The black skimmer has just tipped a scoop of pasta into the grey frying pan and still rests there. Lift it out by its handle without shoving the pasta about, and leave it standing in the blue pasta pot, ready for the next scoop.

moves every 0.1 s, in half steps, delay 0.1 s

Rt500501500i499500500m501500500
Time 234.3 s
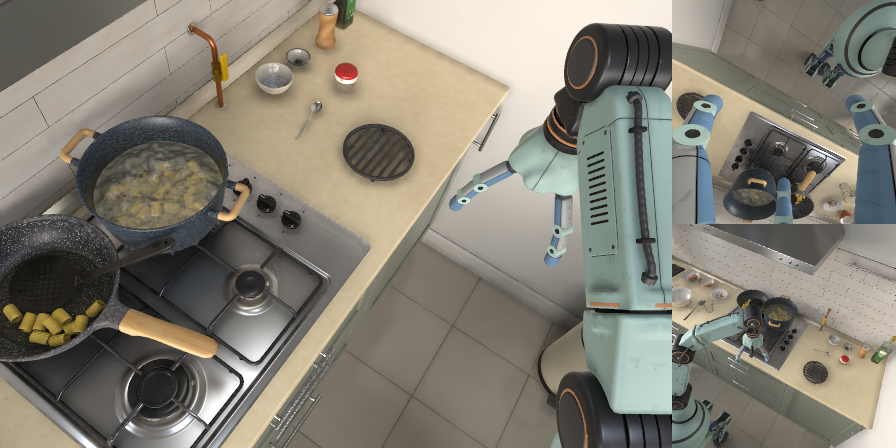C558 R574642347500600500444500417142t500418647i571541647m429541647e579624273

R490502499500502496500t500512500i490494500m510494500
R474506498501504490500
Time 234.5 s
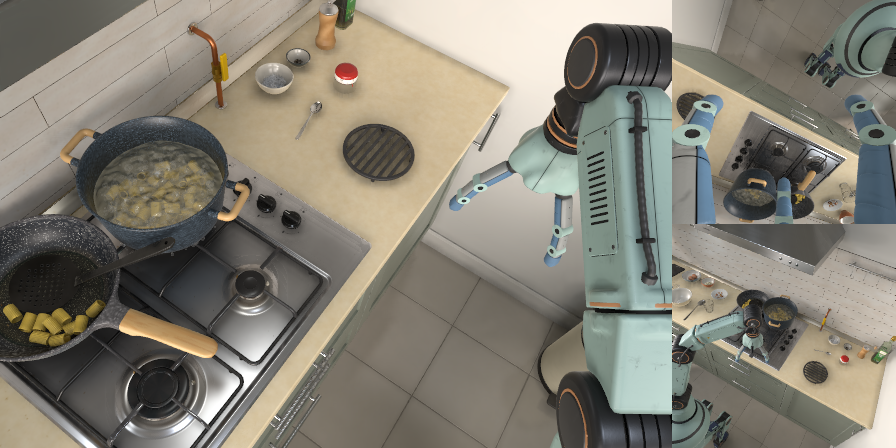C558 R574642347500600500444500417142t500419647i570541647m430541647e579624273

R451512497504506482500t500511499i491495499m509495499
R432518496506508474500t500507499i491495499m509495499
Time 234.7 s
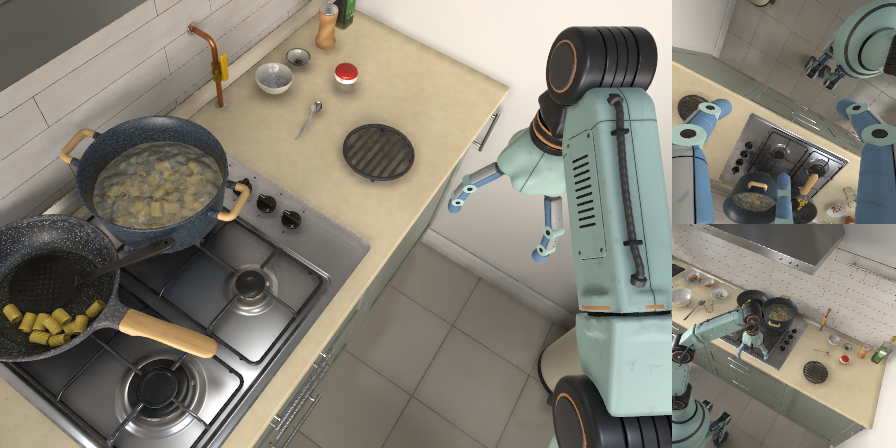C558 R571643347505600501443504418126t500429647i561535647m439535647e578624272

R414524497511506467500t500506500i490495500m510495500
R400530495515504460500t500505500i490494500m510494500
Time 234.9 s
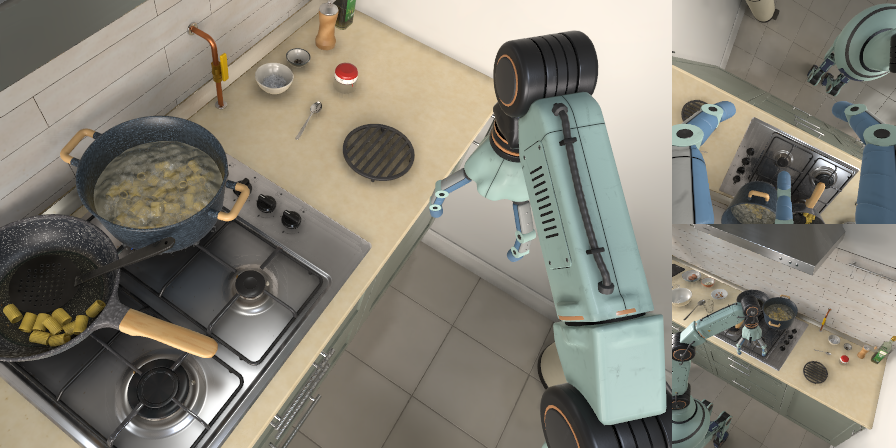C558 R563645347517599503441513420116t500433646i557533646m443533646e576624271

R392534495518500458500t500506500i489494500m511494500
R392536495521496459500t500507500i490494500m510494500
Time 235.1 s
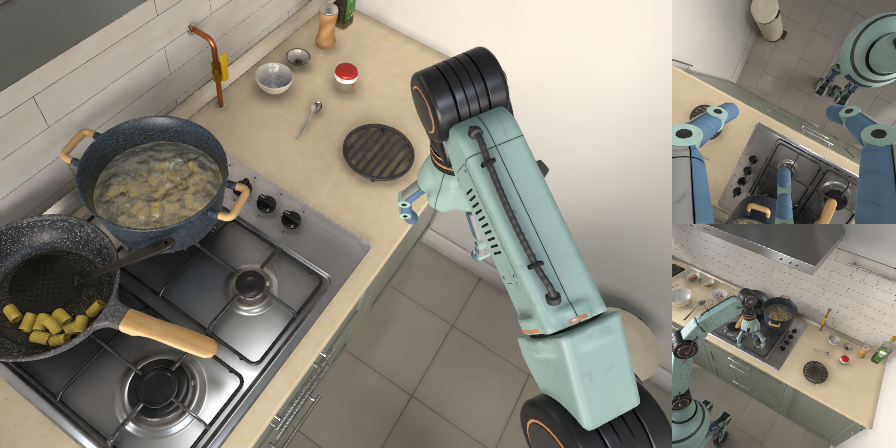C558 R552649346533594509444527422104t500437647i551529647m449529647e572625271

R391536493526488461500t500508500i490494500m510494500
R391538491527482462500t500508500i490494500m510494500
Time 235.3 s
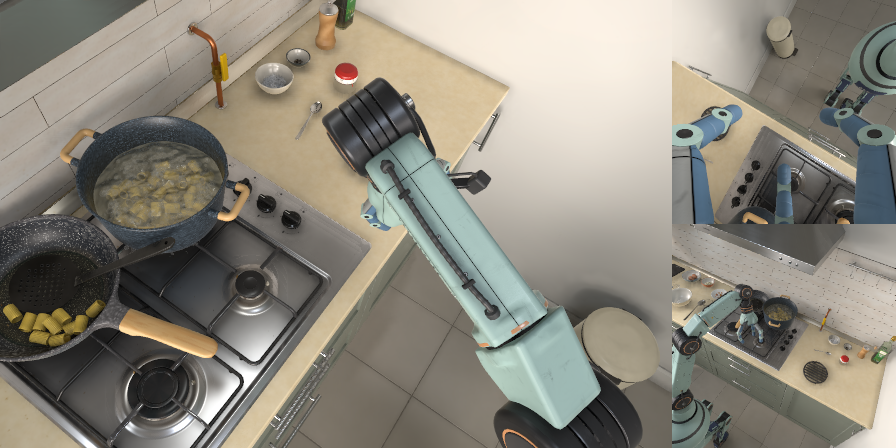C558 R540652346547586518451542424092t500441646i545526647m456526647e566627272

R394538489529476466500t500509500i490494500m510494500
R393540492532470467500t500509500i490494500m510494500
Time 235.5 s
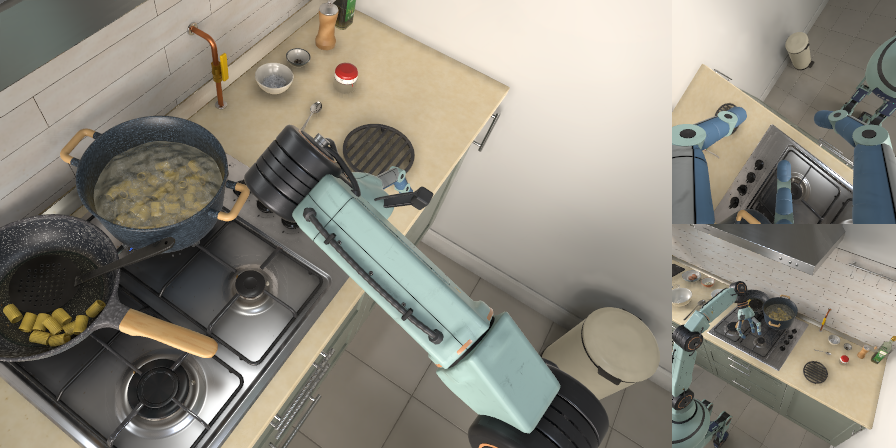C558 R528656345557576531464557426080t500446646i539523647m461522647e560629272

R398540492532466471500t500509500i490494500m510494500
R396544493531460474500t500512500i496497500m504497500
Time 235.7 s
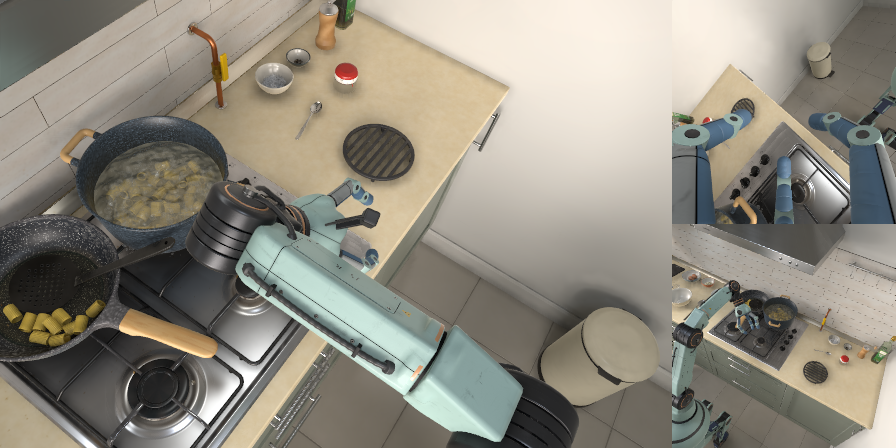C558 R517660345561564547481569430067t500452647i533519647m467519647e554631271

R400544493529454478500t500512500i496497500m505497500
R407542492528450480500t500512500i497498500
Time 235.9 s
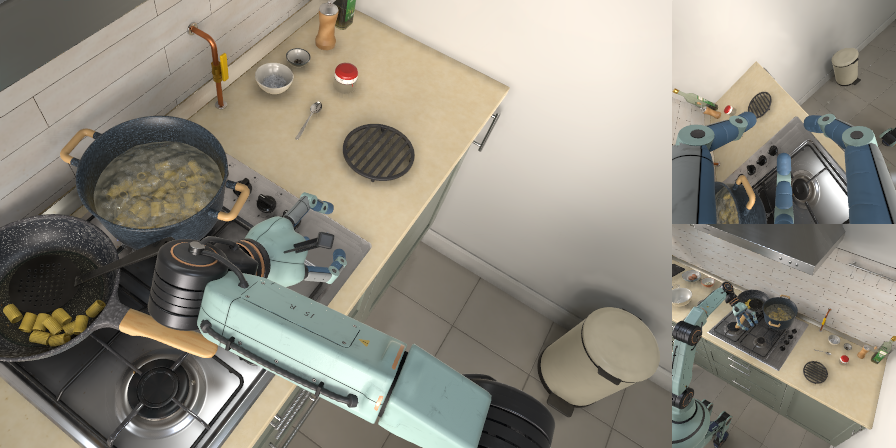C558 R506665344558552563498578437057t500459647i530517647m470517647e550633269

R409542492525448484500t500502500i494497499m506497499
R413540495521446489500t500510497i483490494m517491494
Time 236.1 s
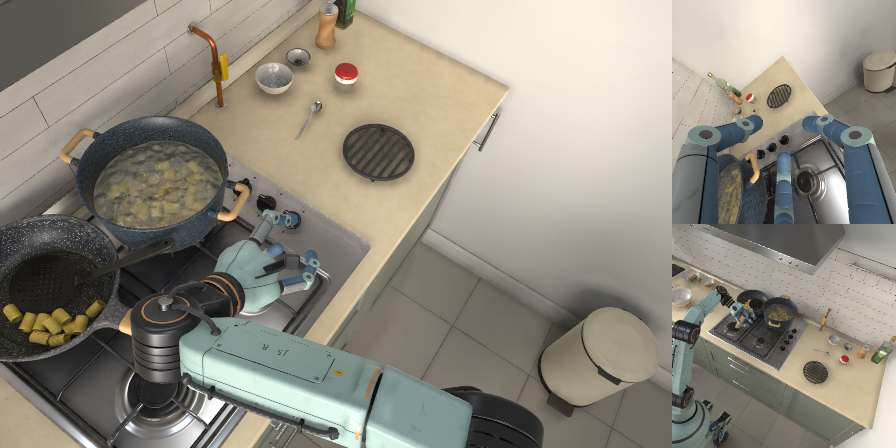C558 R495669343548541578515583447049t500466647i528516647m472516647e547633266

R416540496519444490500t500504499i495498499m505498499
R421538497516444491500t500513497i489494496m511493496
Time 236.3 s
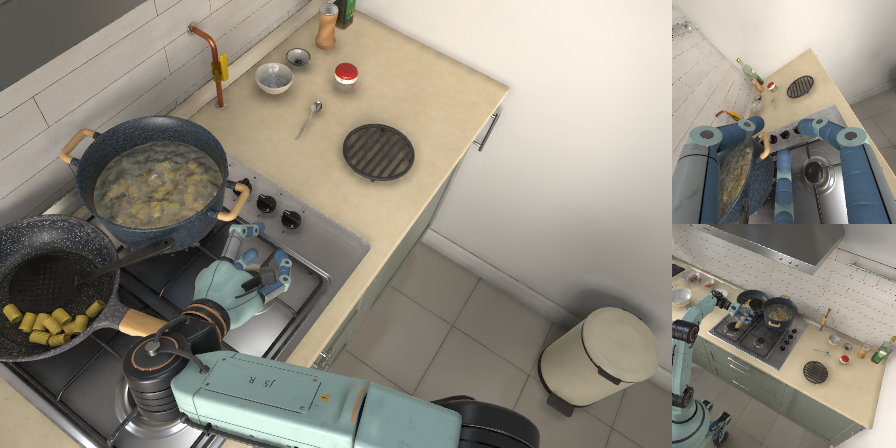C558 R485673343532533589529586458034t500469645i520511644m481511644e547633264

R421540497513442491500t500499502i508505503m491505503
R424538498510440493500
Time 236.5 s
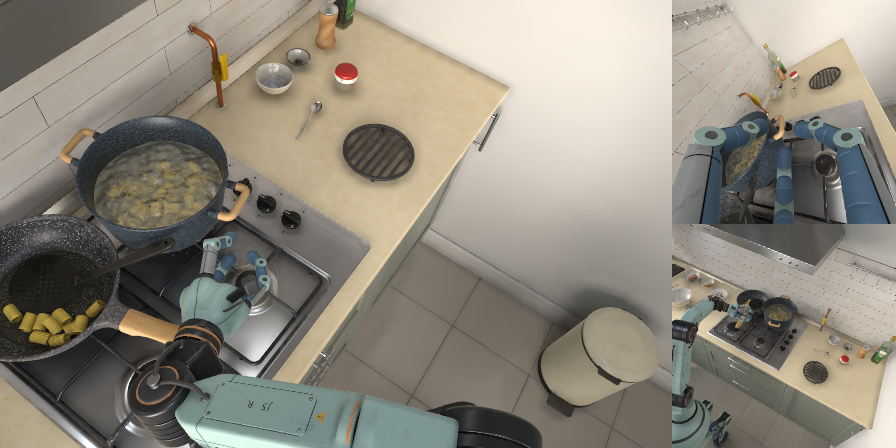C558 R475677343514526596540587470027t500474644i517510644m483510644e547633263

R427536499506442494500
R432536501503444494500
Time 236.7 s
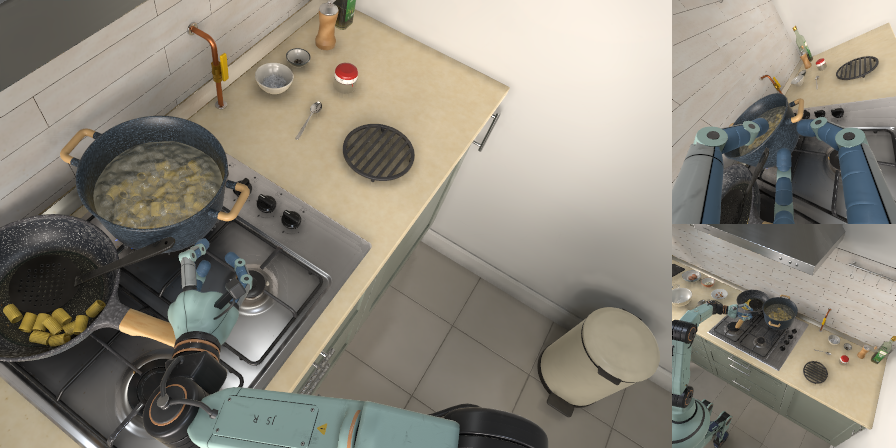C558 R466682342493523597548586483040t500471647i523514646m476514646e548632263

R441532500502450492500
R449526503502456495500
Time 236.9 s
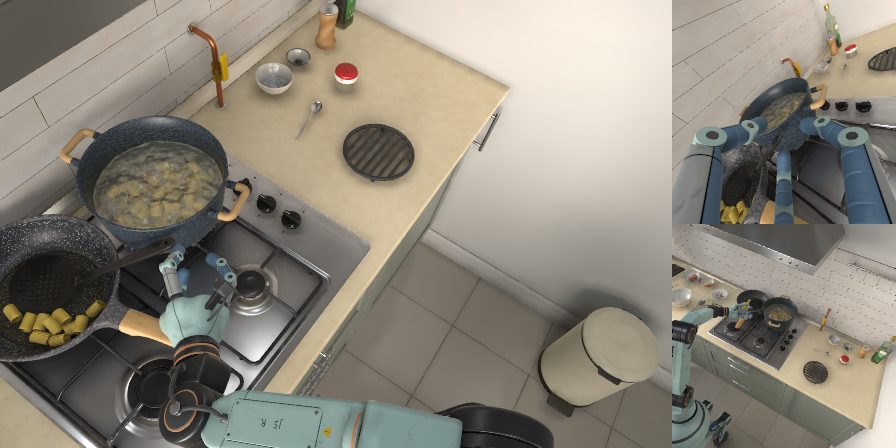C558 R458686341474522594552585494044t500470647i525515646m474515646e549632263

R463520504500466496500
R475514504498476496500
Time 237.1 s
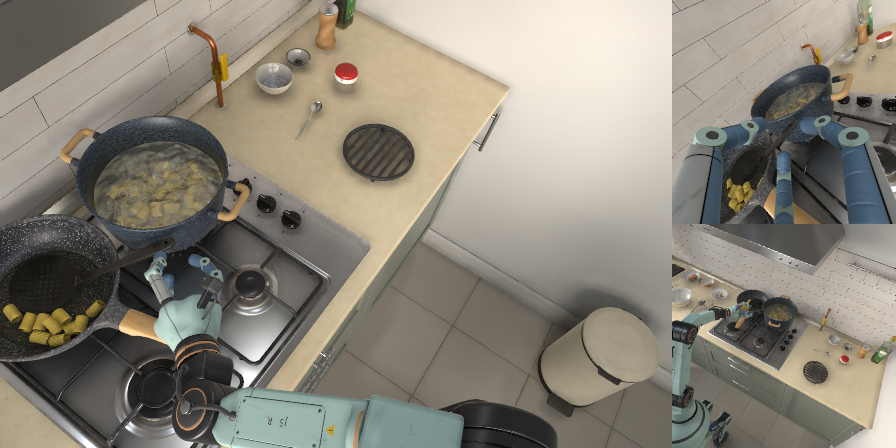C558 R452688341461522589554584503044t500470647i526515646m474515647e550632264

R486506503499486498500
R495502503
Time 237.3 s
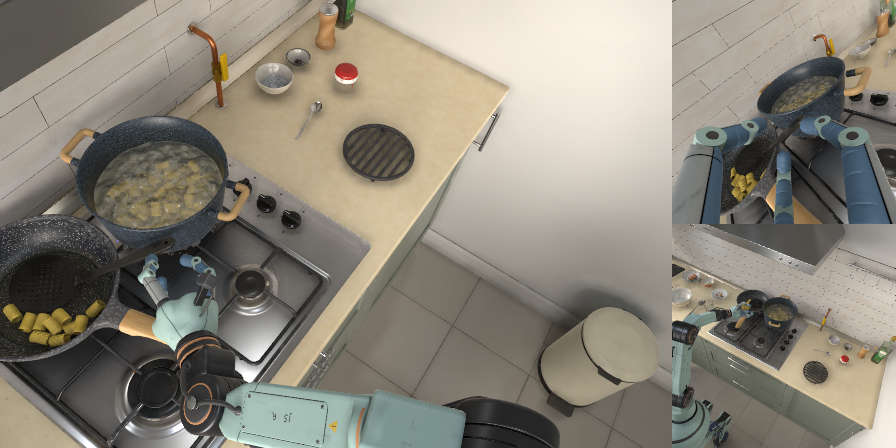C558 R449690341454523586555583507044t500470647i526515647m474515647e550631264

hold
hold
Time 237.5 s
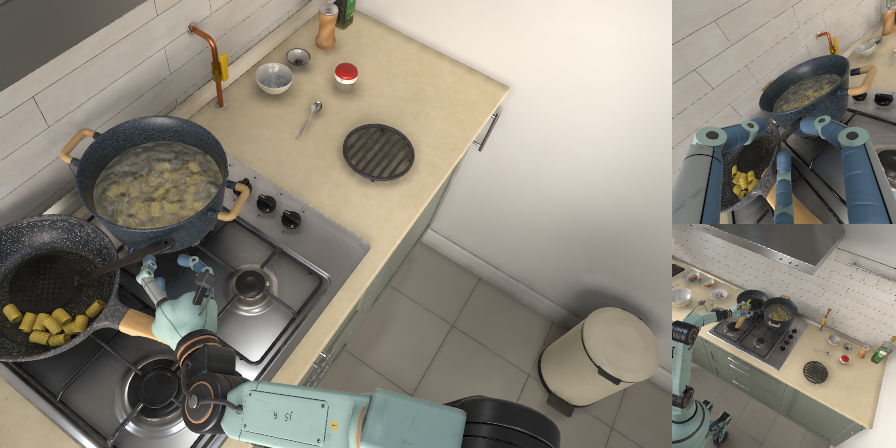C558 R449690341453523585555583507044t500470647i526515647m474515647e550631264

hold
hold
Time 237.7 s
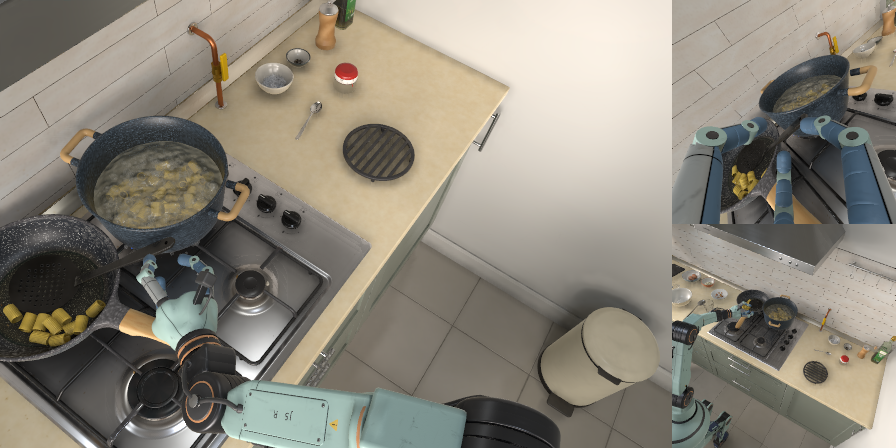C558 R449690341453523585555583507044t500470647i526515647m474515647e550631265

R499512510
R499526519
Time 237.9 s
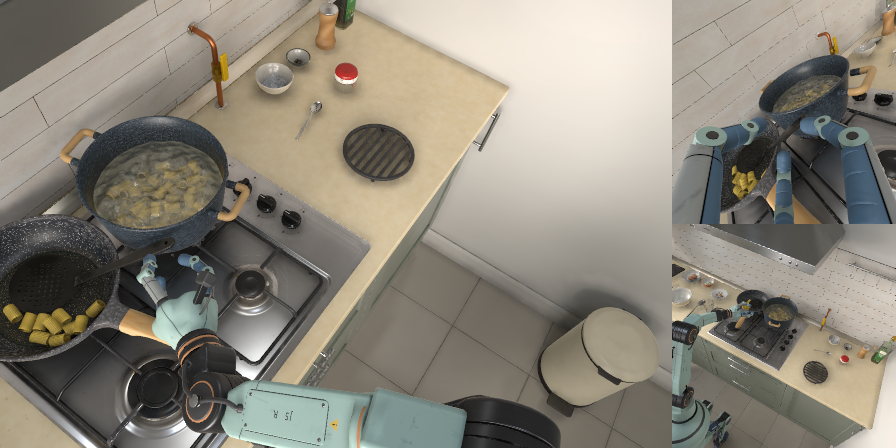C558 R449690341453523585555583507044t500470647i526515647m474515647e550631265

R497540529501498502500
R495546537
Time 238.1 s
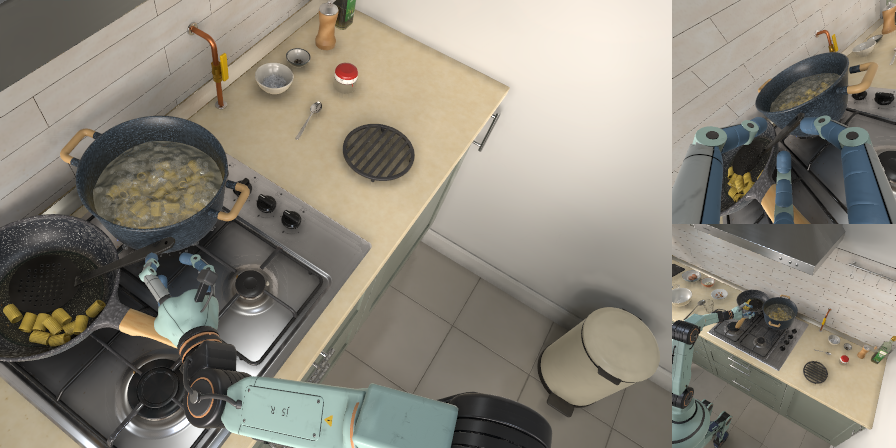C558 R449694344453523585555583507044t500470647i526515647m474515647e549632266

R492548541
R488544541
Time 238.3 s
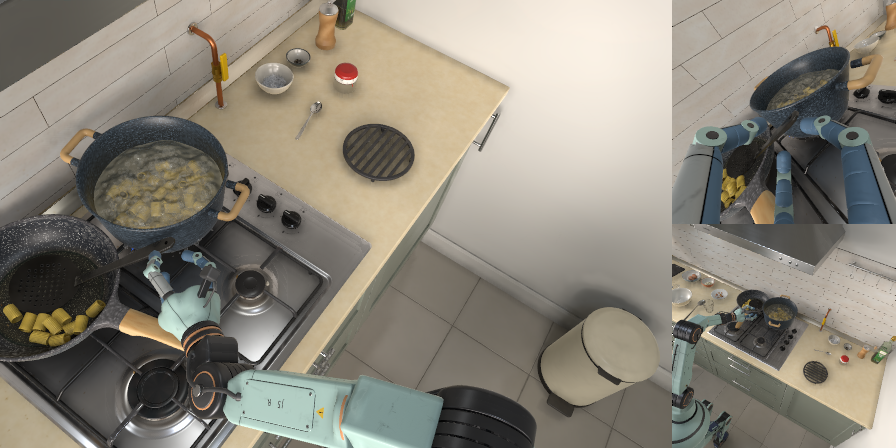C558 R448699348453523585554584508044t500470647i526515647m474515647e546635268

R481532540
R474522537500498500500
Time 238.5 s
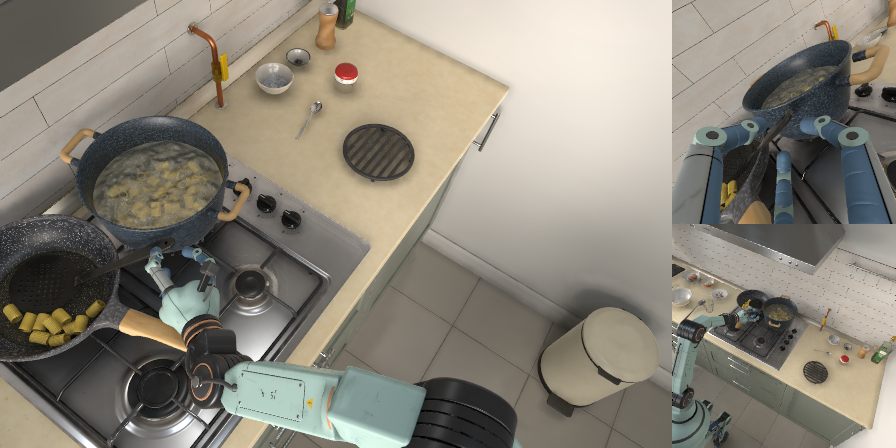C558 R447704353453523585554584508044t500470647i526515647m474515647e543638271

R478512530
R484508520
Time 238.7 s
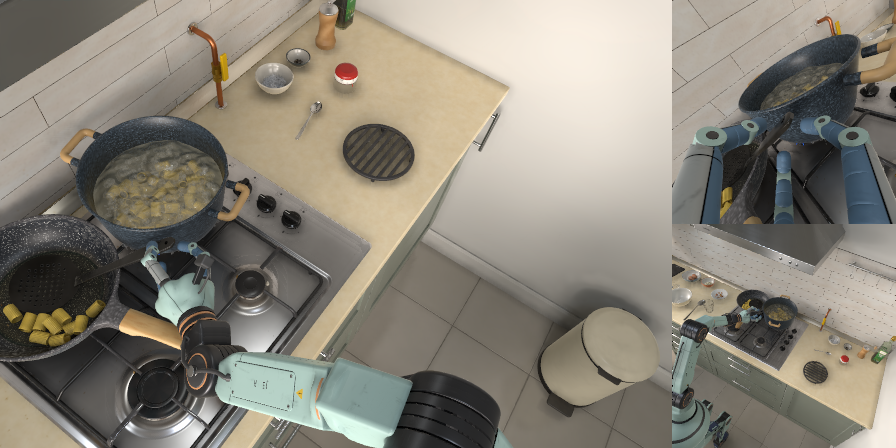C558 R444706357452523585554584508044t500470647i526515647m474515647e540641273

R491504509
hold
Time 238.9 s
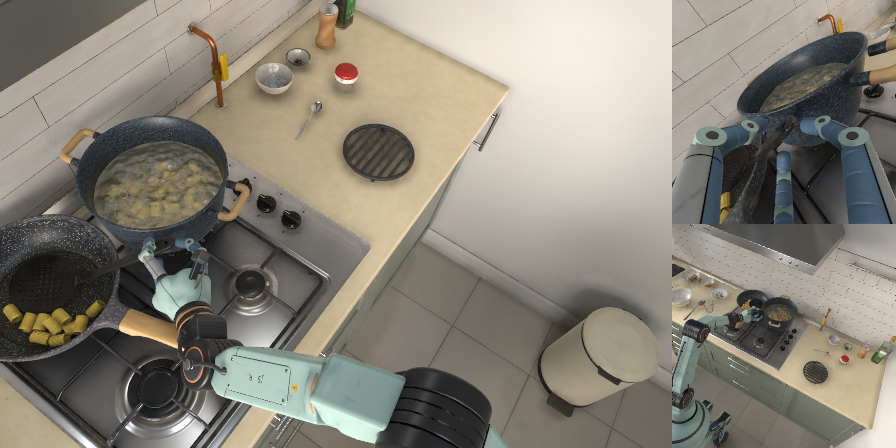C558 R442706358452523585554584508044t500470647i526515647m474515647e538642274

hold
hold
R498496501505498502500
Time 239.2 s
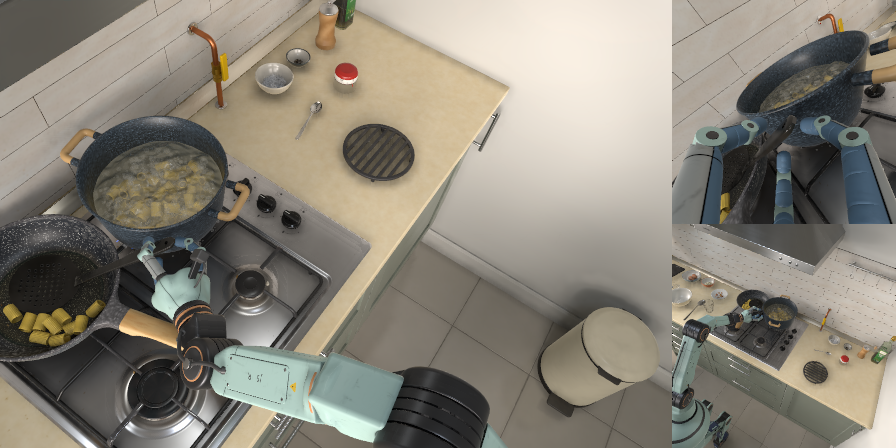C558 R442706359452523585554584508044t500470647i526515647m474515647e538643275

R497496504508498502500t500506500i496498500m504498500
R497498504505498502500
